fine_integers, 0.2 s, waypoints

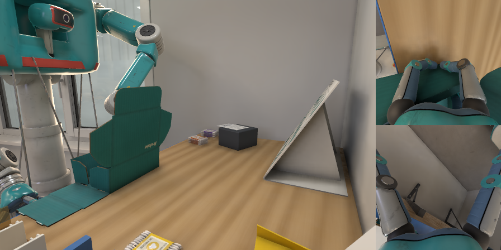R 188 -200 682, 68 -13 -72, 19 98 0, 126, tips 0 -104 101, 104 0 100, 0 103 102, -102 0 102. L 394 60 798, 44 11 -89, 73 53 43, 16, tips 0 14 119, 12 0 119, 0 -16 120, -14 0 120. Base. Camera 747 -558 1057, -33 92 -20, 94 33 -2
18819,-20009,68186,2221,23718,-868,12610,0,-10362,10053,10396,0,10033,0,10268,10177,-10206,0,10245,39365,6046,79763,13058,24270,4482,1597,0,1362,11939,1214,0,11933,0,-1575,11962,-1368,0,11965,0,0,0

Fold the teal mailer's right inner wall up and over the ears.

19762,-19676,70186,2206,23776,-832,12610,0,-10434,9930,10475,0,9949,0,10463,9942,-10469,0,9925,39360,6088,79276,12809,24256,4658,139,0,468,11430,213,600,11406,200,-1081,11804,-677,600,11559,33,-3,1
